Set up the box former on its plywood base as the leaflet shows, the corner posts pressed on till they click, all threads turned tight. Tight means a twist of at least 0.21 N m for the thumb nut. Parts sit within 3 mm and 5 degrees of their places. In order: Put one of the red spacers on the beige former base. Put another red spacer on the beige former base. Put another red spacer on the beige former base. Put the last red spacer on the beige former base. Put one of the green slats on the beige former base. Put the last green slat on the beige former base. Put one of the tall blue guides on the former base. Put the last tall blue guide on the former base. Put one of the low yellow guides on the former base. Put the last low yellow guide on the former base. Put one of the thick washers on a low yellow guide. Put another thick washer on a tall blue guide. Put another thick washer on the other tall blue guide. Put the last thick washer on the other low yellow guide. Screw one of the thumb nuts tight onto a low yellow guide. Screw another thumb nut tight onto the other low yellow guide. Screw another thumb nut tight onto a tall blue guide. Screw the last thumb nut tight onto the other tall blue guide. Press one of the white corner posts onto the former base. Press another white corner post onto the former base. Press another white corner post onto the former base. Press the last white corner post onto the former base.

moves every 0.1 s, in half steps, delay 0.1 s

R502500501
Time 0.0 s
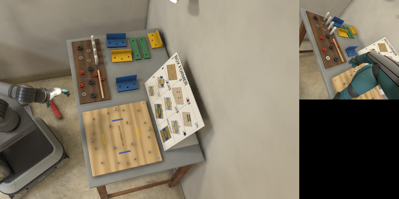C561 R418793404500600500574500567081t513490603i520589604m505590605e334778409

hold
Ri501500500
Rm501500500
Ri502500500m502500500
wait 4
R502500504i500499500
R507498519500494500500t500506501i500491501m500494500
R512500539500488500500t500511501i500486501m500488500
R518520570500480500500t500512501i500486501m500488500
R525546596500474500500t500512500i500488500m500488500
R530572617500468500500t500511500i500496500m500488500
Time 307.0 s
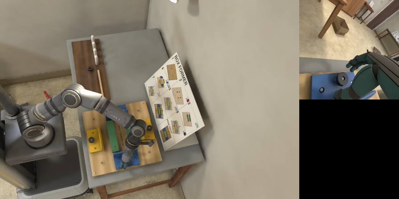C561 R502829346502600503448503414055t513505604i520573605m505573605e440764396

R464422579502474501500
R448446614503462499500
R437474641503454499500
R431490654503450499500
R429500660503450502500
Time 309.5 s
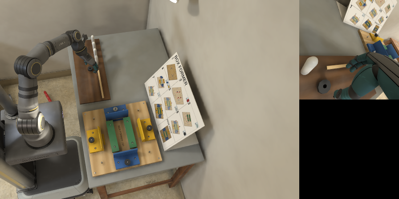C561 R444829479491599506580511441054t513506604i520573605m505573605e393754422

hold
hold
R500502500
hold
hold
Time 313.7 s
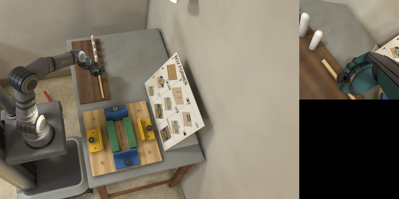C561 R454826465488599495590513541023t513520604i521556605m505555605e397740396

R527490460500442500500t501509498i499495499m500497499
R524492463500444500500
R524492463500446500500t501511497i499493498m500495498
R524492463501444498500t501512497m500494498
R526492462501442498500t501513497i499492498
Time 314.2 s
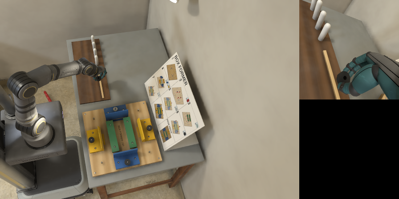C561 R459824456491599491566513574022t514521604i520556606m505555605e399739389

R527492460500438500500t501514497i499492498m500493498
R530492455500430500500
R532492449500422500500t501513497
R535492444501414498500t500511497i498493498m499495498
R537492441501410498500t500509498i498494498m499496498
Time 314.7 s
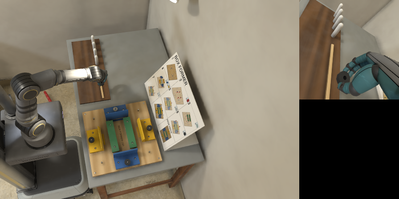C561 R464822448496599488528513595022t513521604i521556605m506555606e403740389

R538492439501406498500t500507499i499495499m500497499
R541494436500404500500t501507499
R539496435502404501500t501509498
R540498433502404501500t501508498e567532530
R539500435500404500500t501507499
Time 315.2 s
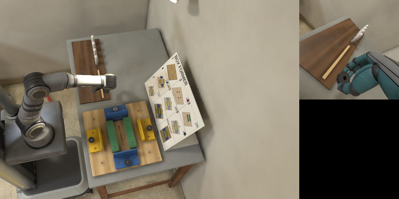C561 R471821438503599488474513596023t513520605i520556606m506555606e412743393

R539500435500404500500t501506499i499496499
R538502436500406500500m500497499
R537506438499410502500t500506499m500498499
R533512443499418502500t500505499
R531518451499428502500
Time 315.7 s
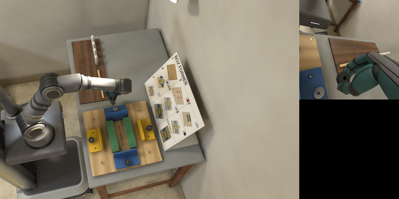C561 R479822425510599493420512559023t513520605i520556606m506555606e426751397

R523530462500446500500
R515540474500464500500t501507498
R508536484500480500500t501508498m500497499
Rt501510498i499495499m500496499
Rt501513497i499493498m499495498
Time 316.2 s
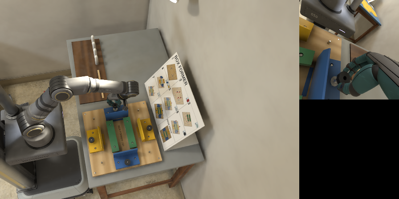C561 R483828419511599496406512532023t513520604i520556606m506555605e431755398

Rt501515497i499492498m499494498
Rt501513497
Rt501512497m500494498
R500500500t501509498i499494498m500496498
R502504501499500504500t501508499m500496499
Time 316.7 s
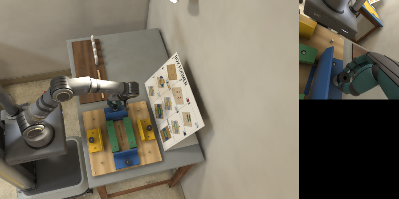C561 R483828418511599496406512531022t513521604i520556606m505555605e431755398

R501510503497500508500t501507499i499495499m500497499
R501512503496500509500
R502514501
R500514500t501506498i499496499m500498499
R501514498t501505499m500499500
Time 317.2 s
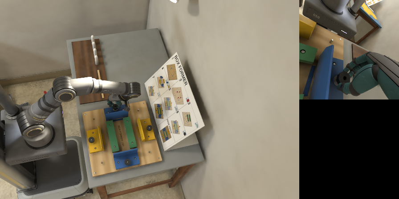C561 R483831419507600495405508531023t513520605i520556606m505555605e433758399

R501514498t500504499i500497499
R501510498t501507499i500496499m500498499
Rt501511498i499494499m500496499
Rt501512497m500495498
Ri499493498
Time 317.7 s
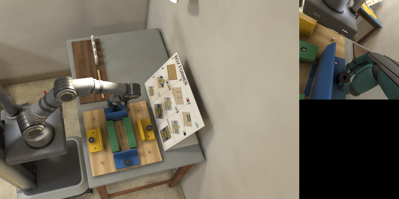C561 R483833419507600495405508531022t513521604i520556606m505555605e434758399

Rt501509498
Rt501507499i499494499m500497499
Ri499495499
R501500498500502500500t501510498i499493499m500496499
R501500498500516500500t502519495i499489497m500492497
R503500499502538501500t503528489i498484494m500487494
R503500499501578498500t503528489
R503500499501614498500t504529489i497484494m499486494e467462478
R503500499501642498500
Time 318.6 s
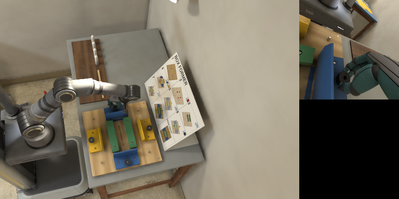C561 R483833419506600493414508551020t512522604i521555605m506555605e432756397

R504500498502656501500
R504500498502660501500
R504500498502660501500
R505500496500660500500
R503500495500660500500
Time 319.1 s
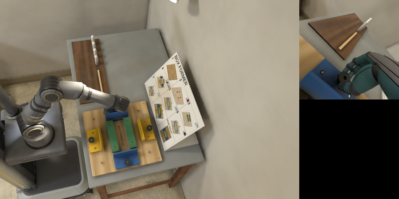C561 R483833419498600492497508600020t512522605i520555605m504554605e418745391

R502500494501652498500
R502500494501642498500
R501500496503614499500
R501500498503574499500
R501500498
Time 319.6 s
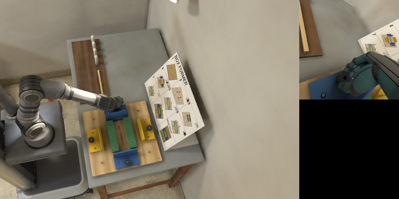C561 R483833418492600497578508562020t512522604i520555605m504554605e405739387

hold
hold
hold
hold
R501500498499500497500t503515496i499491498m501493498
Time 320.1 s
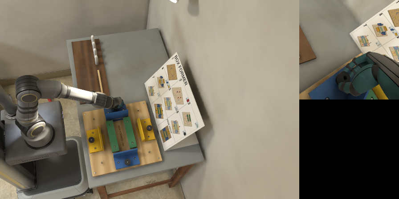C561 R483833418492600498584508553020t512522604i520555605m504554605e404739387

R502500501501500496500t500501500i500499500m500499500
R507500504502500494500t500499500i500501500m500501500
R512502508501500491500t500499500i499501500m499502500
R514504512502500489500t500499500i500502500m500503500
R514506514502500489500t500500499i500503500m500503500
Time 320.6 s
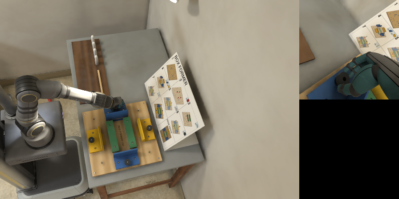C561 R484833419495600499584505553026t512517605i520556606m504555606e404739386

R510504521t501498499i500507500m500507500
R507504526502500494500m501507500
R508502532t503504500e504504519
R511502534t504508500
R522502529t505512500
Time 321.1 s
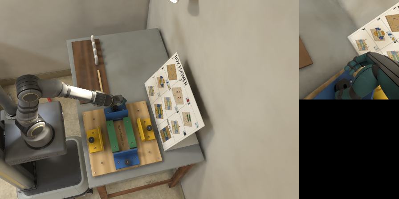C561 R485833422500600500585500553046t510505604i520564606m505563606e405740388

R531502518t503515500
R535502502t500516499
R536500490t497514499
R528498476t494510499
R518498469t493504499
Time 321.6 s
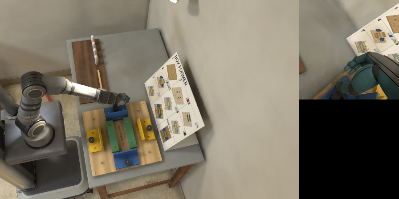C561 R491834425500600500585500553028t518523604i520564606m505564606e408741392

R505500467t493499500
R494500469t497494501
R482500476t499491501
R472500484t501489502
R468502498t502488502
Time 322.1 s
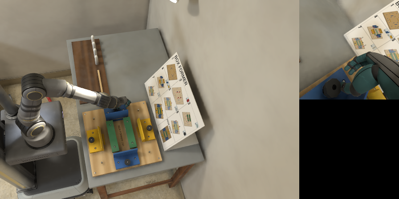C561 R490833419501600500585500553028t510523603i520564606m505564606e407740389

R467502509t503487502
R473502523t506487501
R478502533t510491501
R493500536t512496500
R505500535t511503500
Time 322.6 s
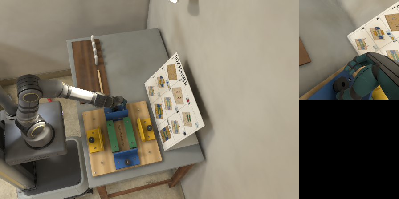C561 R486834422500600500584500554047t511504605i520564606m505564606e405740388

R521500526t508507500
R529500517t505510500
R532500502t502511500
R533498491t499512500
R527500477t497511499
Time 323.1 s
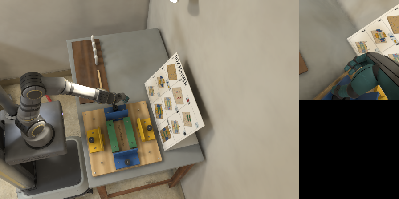C561 R490834425500600500585500553040t522512604i520564606m505564606e408741392

R518500469t495508499
R504500465t493504500
R495500465t491499501
R481500471t489495501
R472502481t489490501
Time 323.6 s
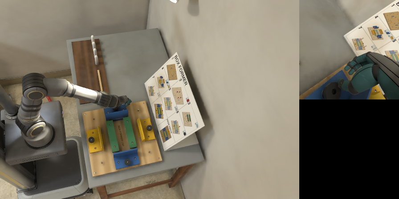C561 R491833420500600500585500553024t515527603i520564606m505564606e408741390

R467502495t492487501
R466502508t496484502
R472502520t501485502
R480502530t506487502
R491502535t510492502
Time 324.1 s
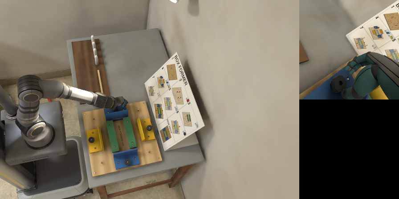C561 R486834421501600500585500553042t501509603i520564606m505564606e405740388

R505502535t513498501
R517502528t513505501
R528500519t511511501
R533500505t507515500
R533498491t502516500
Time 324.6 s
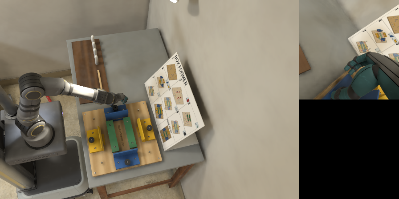C561 R488834426500600500585500553047t520505605i520564606m505564606e407741391

R527500477t498516499
R519500467t497512499
R507500464t494506500
R495500465t492500500
R482500473t490496501
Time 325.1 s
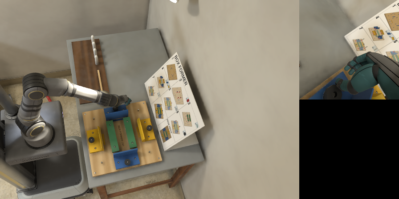C561 R492834422500600500585500553026t521525603i520564606m505564606e409741391

R472502481t489492501
R467502495t491488502
R467504507t495484502
R472504520t499482503
R478502529t504482503
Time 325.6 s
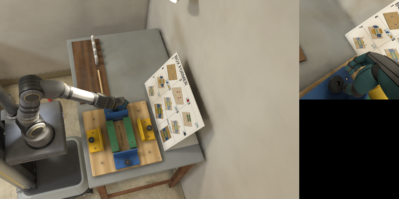C561 R488834419501600500585500553031t501521602i520564606m505564606e406740387

R488502535t509486502
R502502537t514493502
R516502530t517501502
R528500519t515509501
R533500505t510514501
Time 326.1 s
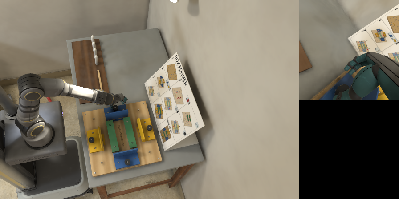C561 R487834425500600500584500554052t513499604i520564606m505564606e406740389

R533500491t504516500
R527500477t500516499
R521500468t497514499
R507500464t494509499
R496500463t492503500
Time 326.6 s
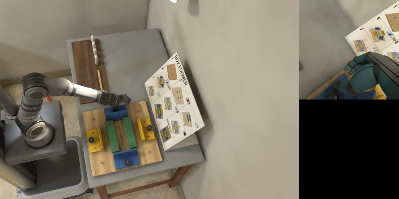C561 R492834422500600500585500553029t524522603i520564606m505564606e410741390

R481500471t491497501
R471502478t490492502
R466502494t488488502
R462504503499496502500t491483503
R458502501499480502500t495479503
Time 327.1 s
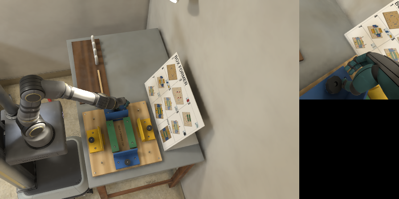C561 R489834419501600500585499553021t509530601i520564606m505564606e407740388

R457500496498456503500t501478503
R467500495497420505500t506481502
R484498494493386507500t508492501e547516517
R498498499487362508500t506503501
R502498501483350508500t504508500
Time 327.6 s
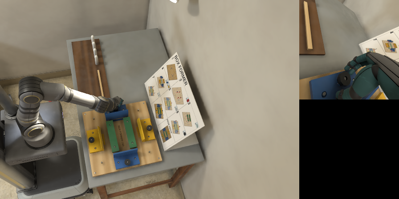C561 R483834419499600496548505588044t510507605i520564606m505564606e410741387

R500498500483346503500
R498500499489344502500
R499500494498344503500
R499502494506352506500
R501500496507390507500
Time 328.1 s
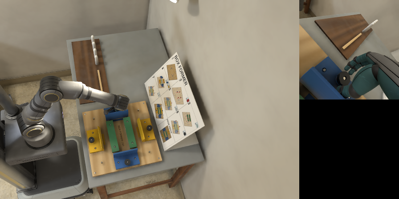C561 R483834419506599490451511587037t512514604i520564606m505564606e426750393

hold
hold
R499500497502492501500
hold
hold
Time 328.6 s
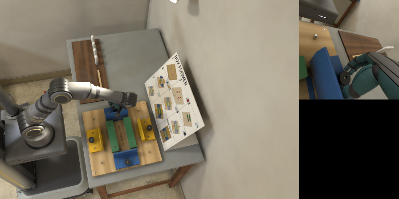C561 R483834418505600495429508570037t512514604i520564606m505564606e431754394

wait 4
R500500500
hold
hold
R500500500504454505500e522524517
R501500498505408511500
R503500499506370513500
R503500499504360512500
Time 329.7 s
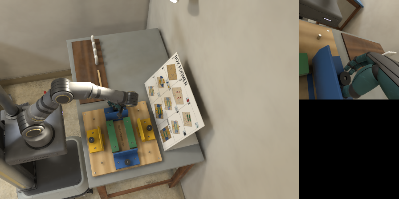C561 R483834418504600498414505550037t512514604i520564606m505564606e435758397

R502500501502394508500
R500498500499436504500
hold
hold
R501500498500498500500
